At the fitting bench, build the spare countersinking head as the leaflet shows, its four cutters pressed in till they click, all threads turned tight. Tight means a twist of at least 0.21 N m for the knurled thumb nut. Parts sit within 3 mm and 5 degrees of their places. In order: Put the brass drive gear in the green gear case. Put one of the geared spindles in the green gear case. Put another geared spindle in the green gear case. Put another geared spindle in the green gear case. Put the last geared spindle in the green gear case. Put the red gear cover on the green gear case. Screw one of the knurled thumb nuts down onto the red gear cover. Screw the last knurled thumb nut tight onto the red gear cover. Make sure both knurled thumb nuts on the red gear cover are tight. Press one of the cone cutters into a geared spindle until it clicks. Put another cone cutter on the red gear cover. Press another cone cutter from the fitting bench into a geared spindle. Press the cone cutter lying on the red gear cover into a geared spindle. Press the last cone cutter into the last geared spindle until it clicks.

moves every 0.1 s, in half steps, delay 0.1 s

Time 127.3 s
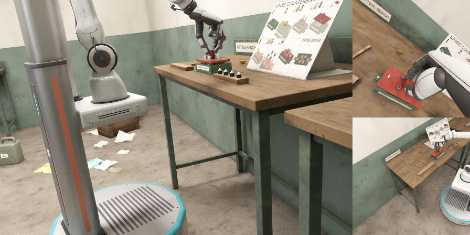C516 R537525593505600503596495529014t521548676i534583678m509583677r486561579l469559572e407430563

Ri498489496
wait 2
R500502500t501513496i498492497m500495498
Rt500504499i499498499m500498499
Rt500499500i500501500m500501500
Rt500499500i500501500m500501500
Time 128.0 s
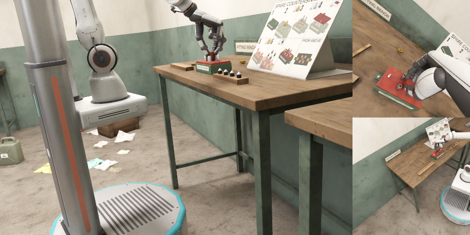C516 R537526592505600503596494529016t521546676i535584678m509584677r486561579l469559572e407430563

Rt500498500i500502500m500502500
Rt500498500i500503500m500503500
Rt500495500i500508500m500506500r500499502l500499502
Rt500490500i500516500m500514500
Rt500487500i500520500m500519501r500497508l501497507
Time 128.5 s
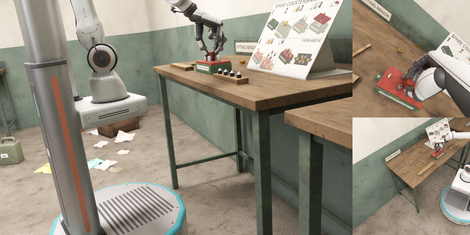C516 R537526592505600503596494529028t521540676i534589677m509590677r486560581l468559573e407430563

Rt501491500i499521500m500518501r500498506l501498504
Ri499512500m500514501l501498508
Ri500499500m500500501r500500503
Ri500493500m500494500r500500503l501499506
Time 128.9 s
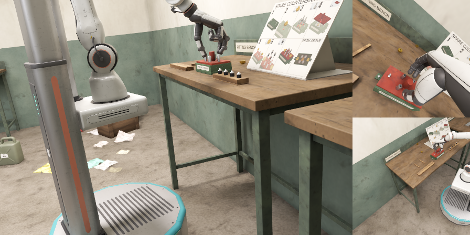C516 R537526592505600503596494529055t522531676i533607677m509608678r486558588l469556582e407430563

Rr500500503l501500503
Rr500500503
Rr500500503
hold
Rr500499502
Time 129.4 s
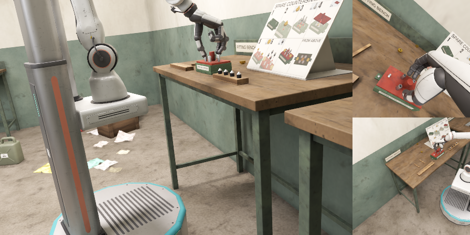C516 R537526592505600503596494529049t522531676i533601677m509602678r486557593l470556585e407430563

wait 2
R500496500
R500482500
R502464501
R515454514500498500500
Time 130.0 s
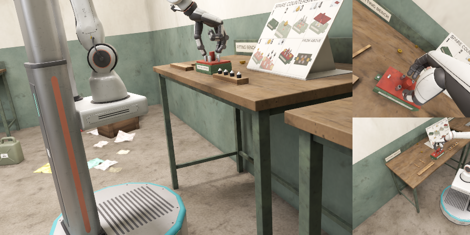C516 R537522593505600503596494528049t522531676i533601677m509602678r486557594l470556585e406430563

R534456528499494502500
R553486546499492502500
R567516557499490502500
R572534563499488502500
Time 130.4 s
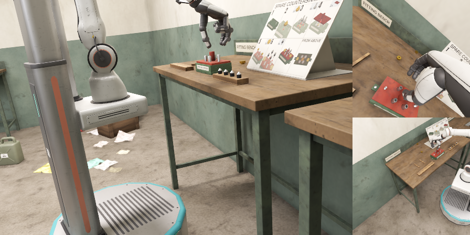C516 R548519602503600502594496534049t522531676i533601677m509602678r486557594l470556585e418429565

R574534565500488500500
R574534565501490498500
R572534563501490498500
R572534563500490497500
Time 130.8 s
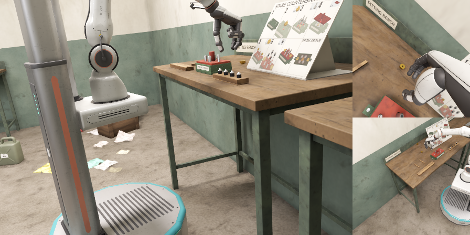C516 R564526616501600501591498542049t522531676i533601677m509602678r486557594l470556585e440431570

R571532562500488497500
R566532556501490498500
R559534551502492497500
R538534532502494497500
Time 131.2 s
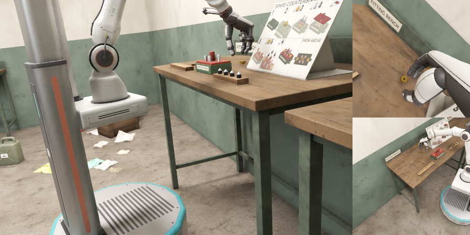C516 R578534628501600500587500549049t522531676i533601677m509602678r486557594l470556585e457438577

R516530515
R503518502
hold
R498498499
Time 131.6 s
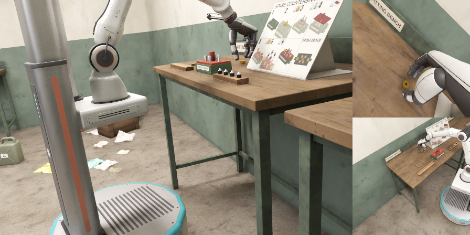C516 R581539631502600500587499550049t522531676i533601677m509602678r486557594l470556585e461439578

hold
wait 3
R497498500
hold
hold
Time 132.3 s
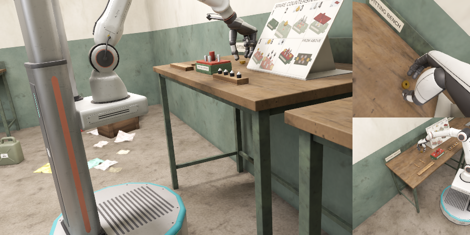C516 R580538631502600500587498550049t522531676i533601677m509602678r486557594l470556585e461439578

hold
R498512499
R498524499
R498530499
R498524499
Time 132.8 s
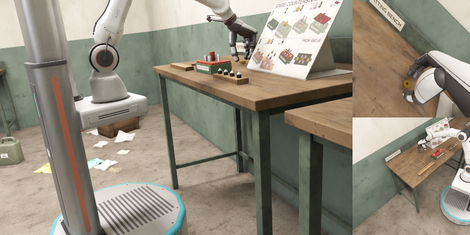C516 R580542631502600500587498550049t522531676i533601677m509602678r486557594l470556585e462440579

R497514498
hold
hold
hold
Rt499504500i500497500m500495500
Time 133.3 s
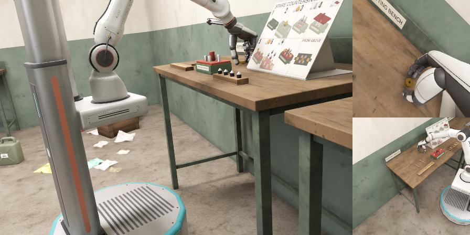C516 R580544631502600500587498550048t522532676i533601677m509602678r486557594l470556585e462440579

hold
hold
Rt500504500i500497501m500495500
Rt500504500
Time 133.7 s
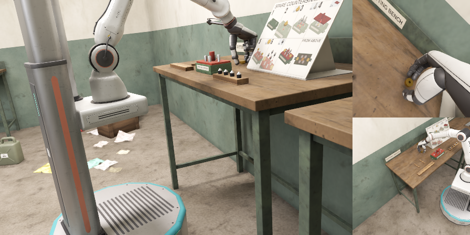C516 R580544630501600500587499550043t522533677i533598678m509596678r486557594l470556585e462440579

Rt500505500i500496500m500495500
Rt500506500i500494500m500495500
Rm500495500
Rt500506500i500495500m500495500
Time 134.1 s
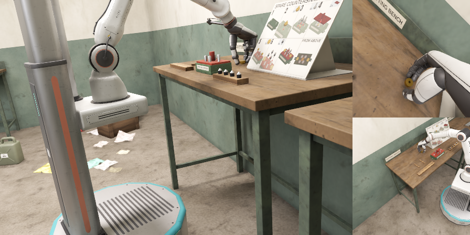C516 R580544630501600500587499550034t522535677i533592678m509589678r486557594l470556585e462440579

Rt499507500i500494500m500495500
Rt499507499i500495500m500495500
Rt500509499i500495500m500495500
Rt500508499i500494500m500495500
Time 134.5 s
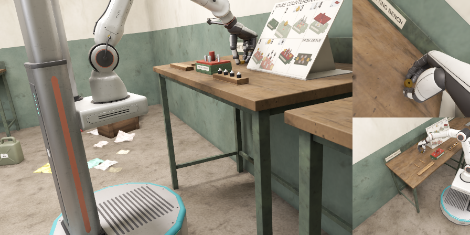C516 R580544630501600500587499550024t521539677i533586678m509583678r486557594l470556585e462440579

Rt500502500i500494500m500499500
Rt500506499i500498499m500498499
Rt501514496i499496497m500496497r500501496l500500497
Rt502521494i498493496m500492496r500500496l501500496
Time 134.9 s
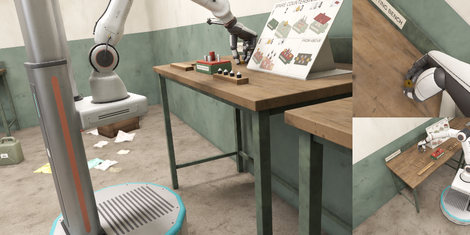C516 R580544630501600500587499550021t521540677i534584678m509582678r486557593l470556584e462440579

Rt502522494i498492497r500500496
Ri498491498m500492497r500500496l501501496
Rr500500496
Ri499490497r500501496l501501497
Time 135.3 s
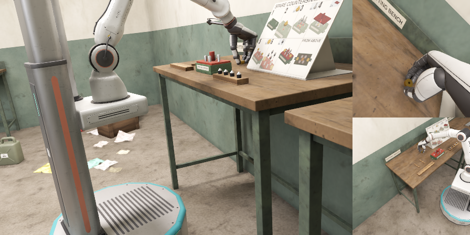C516 R580544630501600500587499550020t522542677i533584678m509582678r486557587l470556579e462440579

Rr500501496l500501497
hold
R500492500m499491496r499501496l500501497
R498472499
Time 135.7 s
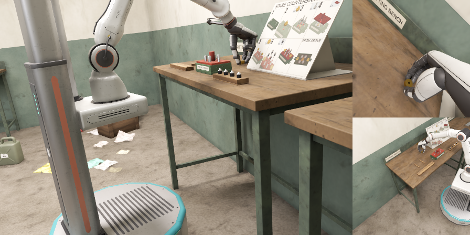C516 R580544630501600500587499550020t522542677i534584678m509582678r486558583l470558575e462440579

R488448486501498498500r499501497l500501497
R471434460501494498500
R455440435500492500500r500502498l500501498
R446458420500492500500
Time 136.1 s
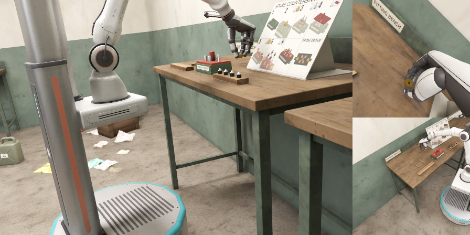C516 R575532623503600501585497553019t522542677i534584678m509582678r486559580l469559573e453435574

R440470411499490502500
R439474410500488503500
R439472410500488503500
R437472408498490503500
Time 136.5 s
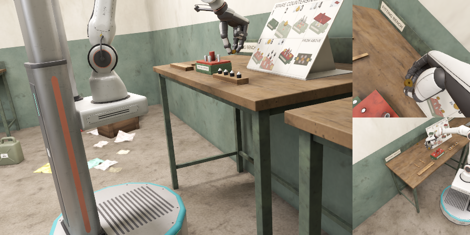C516 R562526604503600501581497559019t522542677i534584678m509582678r486560579l469559572e439431567

R437472408498490503500
R437474408499488504500
R442480412499488504500
R442490415498490503500
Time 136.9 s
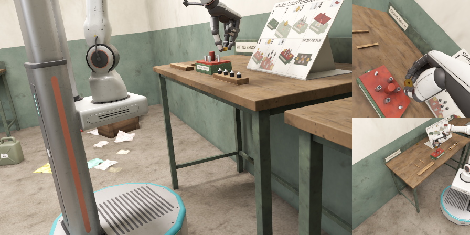C516 R549521585503600501576497565019t522542677i534584678m509582678r486560579l469559572e427429565

R455508435498492503500
R476526466
R493530489
R498518499
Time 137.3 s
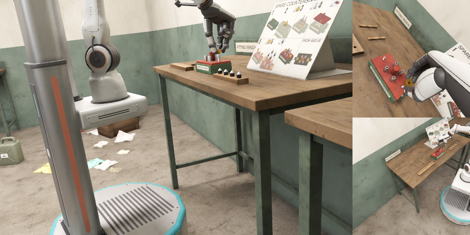C516 R543525576502600501573498568019t522542677i534584678m509582678r486560579l469559572e424429565

hold
R498498499
R498498499
R498504499
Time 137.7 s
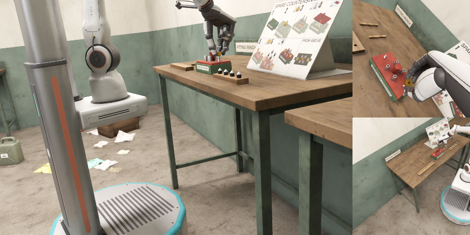C516 R543525576501600500573499568019t522542677i534584678m509582678r486560579l469559572e424429565

R498514499
R498522499501500498500
R500522500
R499520502500514500500
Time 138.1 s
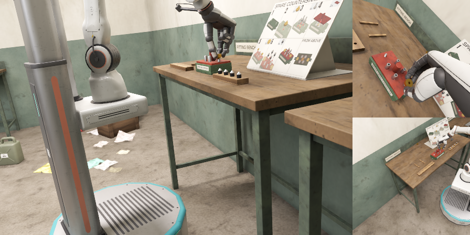C516 R543529576502600501573498568019t522542677i534584678m509582677r486560579l469559572e425429564

R497514500499538502500
R497500498500550500500
R497502498498548499500
R497502498498546499500t503519495i497490496r499501500
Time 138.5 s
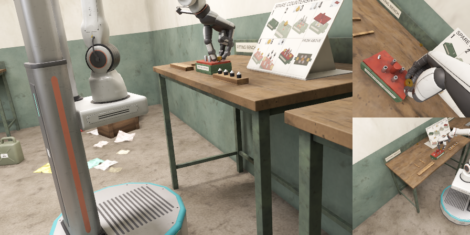C516 R543530575502600500591498542019t521543677i534584678m509582678r486560579l469559572e418429565

R497500500498532499500
hold
hold
R498500499
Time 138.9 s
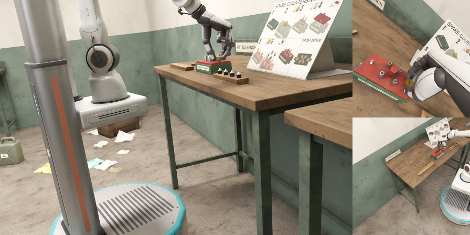C516 R543530575502600500596498529019t522543677i533585678m509582678r485561579l469559572e415429565

R498502499t502517495i498490497m500492496
R505502516t501508499i499495499m500496499
R514504541502500497500t500499500i500501500m500501500
R529504550
R546502538t502504499i501506501m500503500
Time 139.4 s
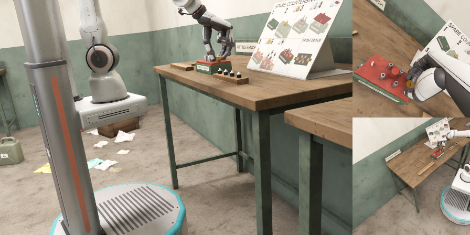C516 R545531580503600500596497529025t521536678i533583677m509582677r485561579l469559572e418429565

R552500505t500504499i500504500m500503500
R545500474t498500499i500504500m500504500
R527500452t495496499i500508500m500510500r500500504l501498505
R507500442t490493499m500510500r500498505l500498505
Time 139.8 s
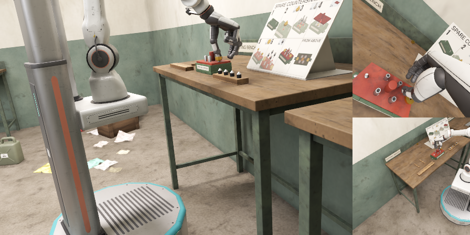C516 R554531581503600501596497529024t529543676i533589678m509586677r485561580l469559572e427429565

R477502452t488487501r500497510l501497508
R454502472t491484502l500499505
R450500502t497487502r500500505l501500504
R463498525t500495501r500500503l501500502
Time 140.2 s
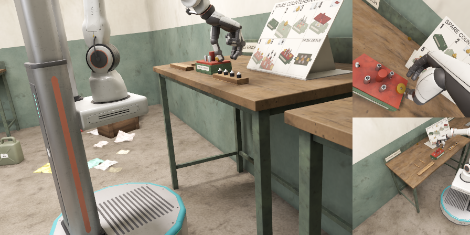C516 R549531572504600501596496529041t517532676i534595678m509595677r486558590l469556581e420429565

R478500541t503501500r500500503l501500502
R492500547t504503500l501500502
R515500539t505505500r500499502l501500502
R539500528t505506500
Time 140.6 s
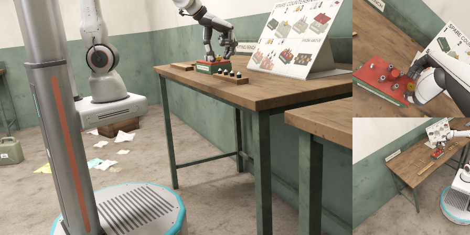C516 R545531581504600500596496529044t518530677i534595678m509595677r486558593l470556583e418429565

R548500504t503507500l500499501
R542500475t500509499
R527500452t497508499
R508500441t490504499
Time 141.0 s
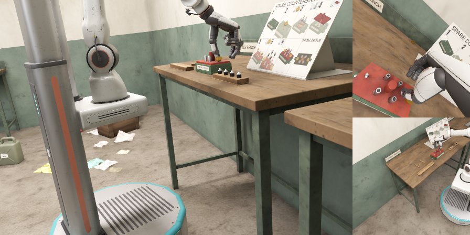C516 R554531581503600501596497529034t532539676i534595678m509595677r486557594l469555584e426429565

R479502448t487495501
R455504470t489489502
R450502499t495487502
R462498523t499490502
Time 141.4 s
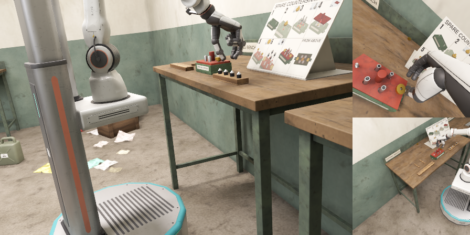C516 R549532573504600501596496529034t517540676i534595678m509595677r486557594l469555584e420429565

R478498541t502494501
R492500547t506496501
R513502543t507501500
R538502529t508504500
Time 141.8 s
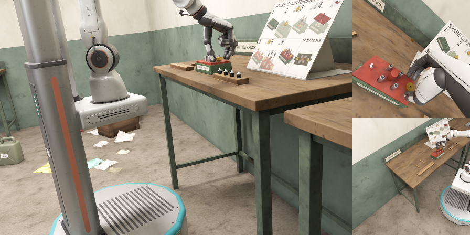C516 R545531581504600500596496529046t516528677i534595678m509595677r486557594l469555584e418429565

R548502504t505507500
R546502477t502511499
R530502455t497512499
R510500442t492510498
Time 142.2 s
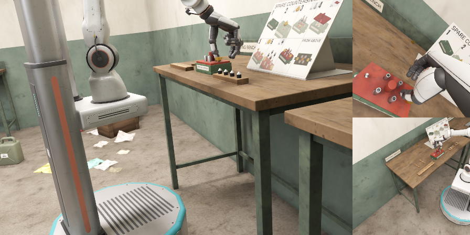C516 R553531581502600501596498528043t534530678i534595678m509595677r486557594l469555584e426429565

R484502445t485504499
R455504463t485492501
R450504496t490487502
R459502524t496487502
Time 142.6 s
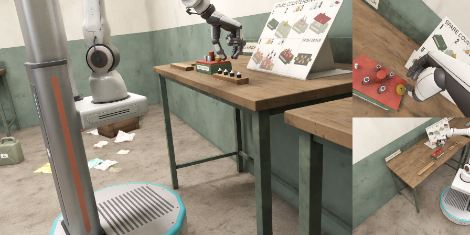C516 R549531572503600501596496529030t518544675i534595678m509595677r486557594l469555584e420429565

R477500543t500491502
R491500548t505494502
R514502544t508499501
R537502531t510504500
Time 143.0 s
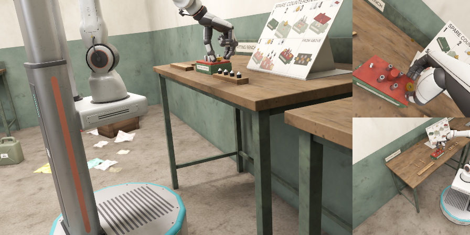C516 R545531581504600500596496529046t513527677i534595678m509595677r486557594l469555584e418429565

R548502507t509509499
R546502477t505514499
R530502455t499515498
R511500440t492512499
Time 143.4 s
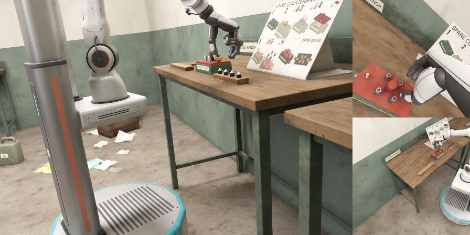C516 R553531581502600501596498528044t535530677i534595678m509595677r486557594l469555584e426429565

R486502446t489508499
R458502463t486495501
R448504495t488488502
R456504524t492483503
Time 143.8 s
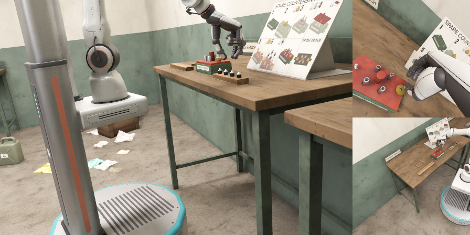C516 R550531572504600501596496529024t521550673i534595678m509595677r486557594l469555584e420429565

R474502530t498486503
Rt504491502
Rt507496501
Rt507498501
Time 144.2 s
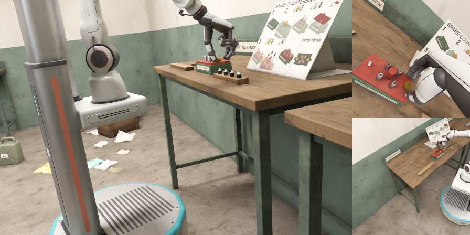C516 R545531576504600500596496529042t514532677i534595678m509595677r486557594l469555584e417429565

Rt507500500
R498502516t508501500
R499504534t506502500
R515504539t506504500
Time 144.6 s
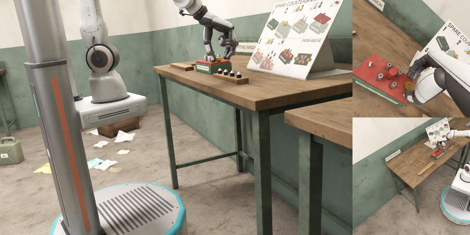C516 R545531579503600500596497529044t520530677i534595678m509595677r486557594l469555584e417429565

R539504528t505505500
R548504504t503506500
R544504476t500506499
R525502454t496506499
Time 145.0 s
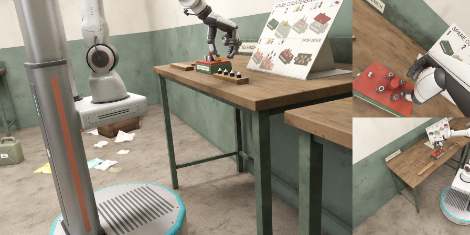C516 R552531583502600501596498529041t530533677i534595678m509595677r486557594l469555584e426429565

R507502442
R479502448t488495501
R454504467t488489502
R450504499t492486503
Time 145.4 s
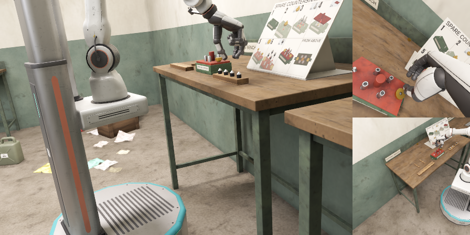C516 R552531573503600501596497529027t522547674i534595678m509595677r486557594l469555584e423429565

R460502525t497488502
R477498543t501493501
R490498553t509494501
R479500540t514496502
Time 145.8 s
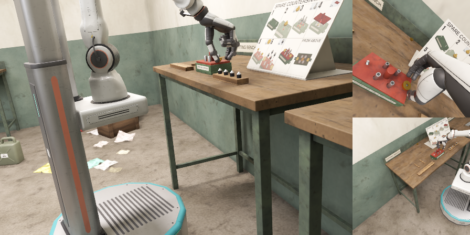C516 R546532577505600499595496530040t501534675i534595678m509595677r486557594l469555584e417429565

R461502511t518502502
R474504468t515504501
R501504433t512502500
R531504440t507501500
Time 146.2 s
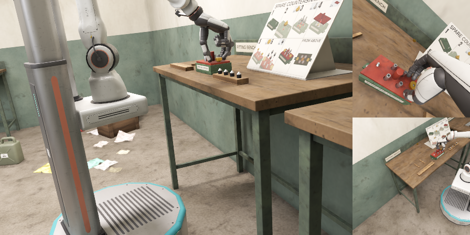C516 R541531577504600500595496529040t526534677i534595678m509595677r486557594l469555584e414429566

R544504479t500501500
R529502512t497501500
R494502534t496502500
R483502548t497504499
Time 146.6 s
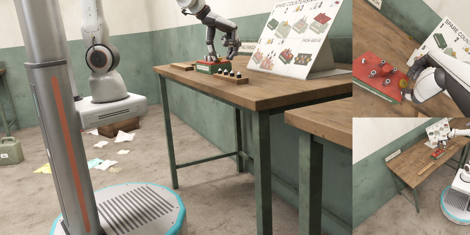C516 R547531573503600500596497530042t524532677i534595678m509595677r486557594l469555584e419429565

R490502553t501505499
R485504536t503507499
R468504503
R475502463t502503500
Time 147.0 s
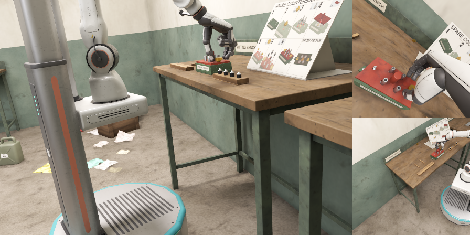C516 R543531582503600500596497529036t522538676i534595678m509595677r486557594l469555584e414429565

R503502431t500500501
R531502440t499499501
R546502477t498498501
R527502514t497498500
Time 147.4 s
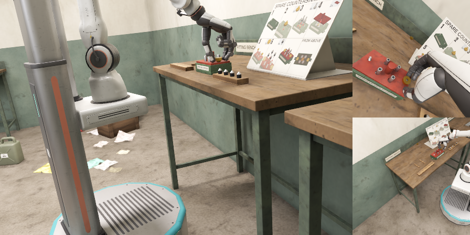C516 R545531571503600501596496529036t524538677i534595678m509595677r486557594l469555584e419429565

R496502535t497498500
R483502548
R488502554t506500500
R482504537t509505500
